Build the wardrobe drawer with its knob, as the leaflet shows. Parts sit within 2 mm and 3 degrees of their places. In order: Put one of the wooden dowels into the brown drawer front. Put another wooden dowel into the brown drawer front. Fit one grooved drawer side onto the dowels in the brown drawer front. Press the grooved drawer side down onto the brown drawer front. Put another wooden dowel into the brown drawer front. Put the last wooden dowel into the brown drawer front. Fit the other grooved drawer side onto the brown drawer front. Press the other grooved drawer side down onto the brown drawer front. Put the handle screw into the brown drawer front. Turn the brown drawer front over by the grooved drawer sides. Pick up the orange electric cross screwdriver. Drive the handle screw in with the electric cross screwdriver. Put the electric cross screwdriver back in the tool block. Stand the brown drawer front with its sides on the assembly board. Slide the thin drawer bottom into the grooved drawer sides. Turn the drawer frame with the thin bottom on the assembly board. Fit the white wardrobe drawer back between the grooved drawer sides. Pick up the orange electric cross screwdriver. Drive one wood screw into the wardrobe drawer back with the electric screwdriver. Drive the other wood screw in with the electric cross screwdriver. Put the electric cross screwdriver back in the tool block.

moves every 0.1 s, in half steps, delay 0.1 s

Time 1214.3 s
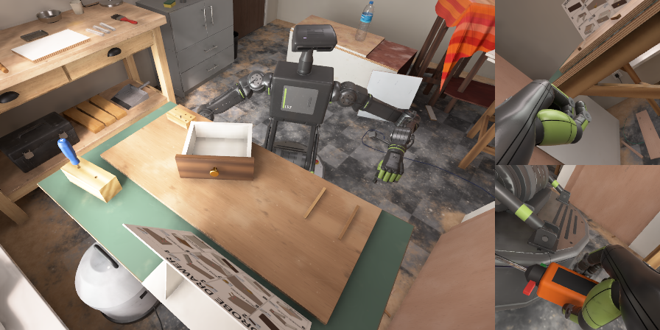C548 R496828522532594510588474461036t515521624i524572626m506572625r490543556l478542551e450718541 L633706414477587456541550576000t535435602i521458564m505460564r490463559l478462554e698701510

hold
hold
hold
hold
R502496498
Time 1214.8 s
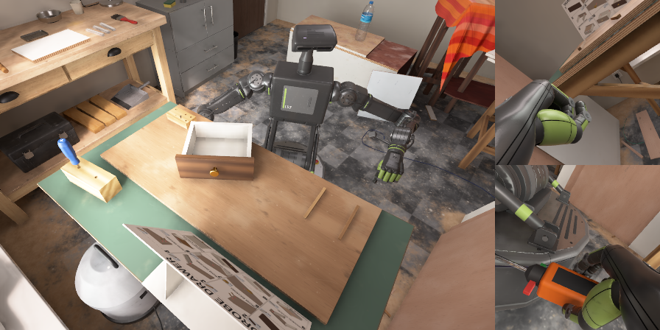C548 R497828522532594510588474461036t515521624i524572626m506572625r490543556l478542551e450719541 L633706414477587456541550576000t535435602i521458564m505460564r490463559l478462554e698701510

R504496498
R506498500
R506498500
R506496500
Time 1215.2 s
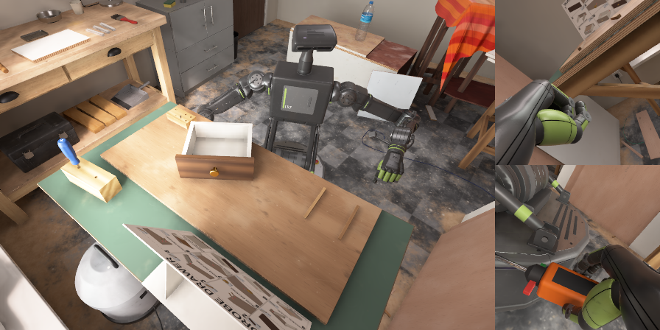C548 R498828522532594510588474461036t515521624i524572626m506572625r490543556l478542551e450719541 L633706414477587456541550576000t535435602i521458564m505460564r490463559l478462554e698701510

R506496500
R504498500
R504500500
R502500500
